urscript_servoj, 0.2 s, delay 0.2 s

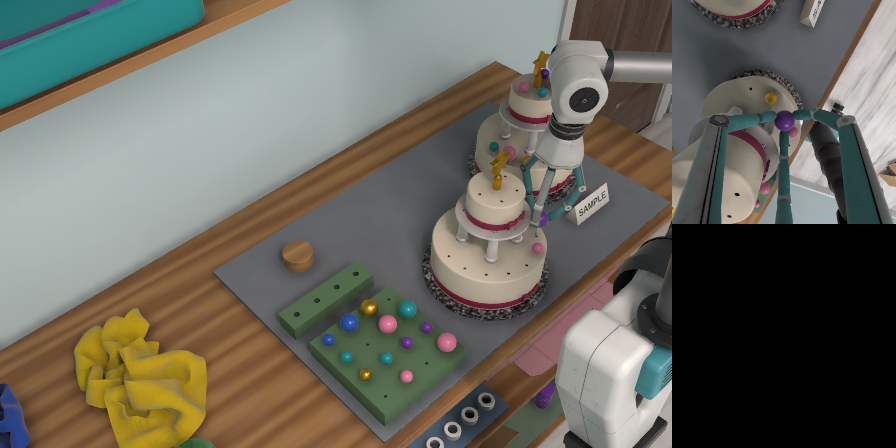R joints 123 77 -106 128 -78 92 59, 360 -266 158, 4 5 -100, -99 15 -3, 28, tips 0 -20 200, 18 10 199, -17 10 199. Torso joints 313. Camera -177 645 1158, 56 -44 -71, -65 -76 -4
servoj([2.1383, 1.3410, -1.8548, 2.2260, -1.3613, 1.6024, 1.0295])
rq_move(215)
set_thumb([0.000, -0.020, 0.200])
set_index([0.018, 0.010, 0.199])
set_middle([-0.017, 0.010, 0.199])
set_torso([0.313])

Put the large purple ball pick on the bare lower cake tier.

servoj([2.1220, 1.3463, -1.8634, 2.2357, -1.3803, 1.5856, 1.0313])
rq_move(236)
set_thumb([0.000, -0.016, 0.199])
set_index([0.014, 0.008, 0.198])
set_middle([-0.013, 0.008, 0.198])
